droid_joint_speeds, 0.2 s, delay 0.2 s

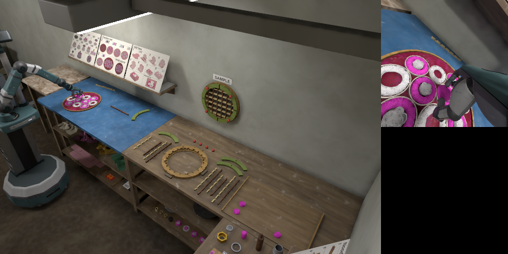R joints -84 33 105 6 0, 112 595 61, 0 0 -100, 11 99 1, 20, tips 17 23 106, 17 71 108, 7 45 63. Torso joints 514. Base. Camera 2382 -613 1393, -49 64 -59, 80 60 -1

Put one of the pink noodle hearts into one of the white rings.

[-0.31, 0.01, 0.07, -0.08, -0.02, 0.95, 0.000, 0.000, 0.000, 0.000, 0.000, 0.000, 0.000, 0.000, 0.000, 0.000, 0.000, 0.000, 0.00]
